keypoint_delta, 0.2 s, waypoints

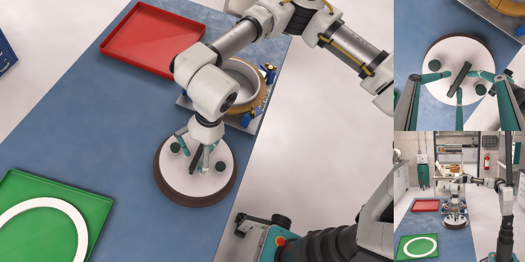R 79 726 354, 0 100 0, 92 0 -39, 46, tips 0 -30 199, 25 15 199, -25 15 199. Base. Camera 794, 9 85 52, 99 -10 0

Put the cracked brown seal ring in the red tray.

R501489499496500503506500498t500499500i503501500m497502500
